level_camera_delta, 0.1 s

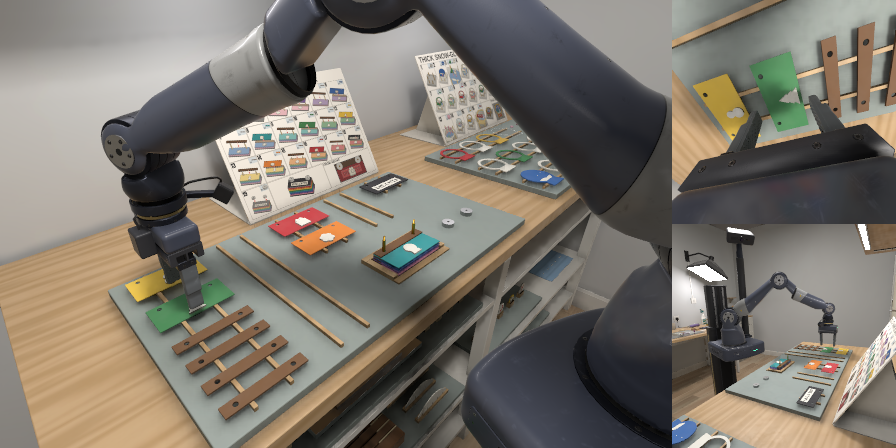R -239 368 466, 0 100 1, 68 1 -74, 70. Base. Camera 428, -1 50 87, 100 2 0

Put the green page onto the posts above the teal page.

R501503501 B500500500
